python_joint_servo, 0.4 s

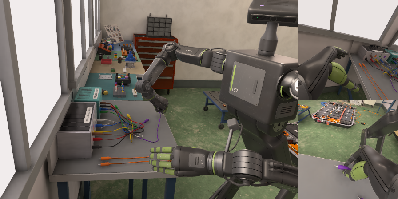R joints 95 73 -126 105 -78 98 65, 236 -443 37, -18 -40 -90, -89 46 -3, 1, tips 15 33 124, 18 55 126, 6 43 72, -10 40 64, -21 40 58. L joints 32 50 -27 99 102 -43 14, 527 161 191, -2 -85 -53, -96 17 -23, 96, tips 15 12 123, 21 -106 124, 4 -106 125, -13 -107 122, -28 -104 102. Torso joints 456. Base. Camera 872 685 602, -42 -83 -36, -90 42 6
right.servo_j([1.653, 1.282, -2.196, 1.825, -1.357, 1.709, 1.142])
right.gripper.move(0.001)
right.move_thumb(0.015, 0.033, 0.124)
right.move_index(0.018, 0.055, 0.126)
right.move_middle(0.006, 0.043, 0.072)
right.move_ring(-0.010, 0.040, 0.064)
right.move_little(-0.021, 0.040, 0.058)
left.servo_j([0.552, 0.873, -0.469, 1.727, 1.778, -0.742, 0.239])
left.gripper.move(0.096)
left.move_thumb(0.015, 0.012, 0.123)
left.move_index(0.021, -0.106, 0.124)
left.move_middle(0.004, -0.106, 0.125)
left.move_ring(-0.013, -0.107, 0.122)
left.move_little(-0.028, -0.104, 0.102)
torso.move(0.456)
base.move(0.000, 0.000, 0.000)

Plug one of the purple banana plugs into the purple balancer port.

right.servo_j([1.820, 1.375, -2.076, 2.033, -1.454, 1.862, 1.094])
right.gripper.move(0.000)
right.move_thumb(0.017, 0.047, 0.120)
right.move_index(0.019, 0.043, 0.122)
right.move_middle(0.006, 0.043, 0.067)
right.move_ring(-0.010, 0.040, 0.059)
right.move_little(-0.021, 0.040, 0.054)
left.servo_j([0.553, 0.871, -0.470, 1.724, 1.777, -0.743, 0.238])
base.move(0.000, 0.000, -0.001)
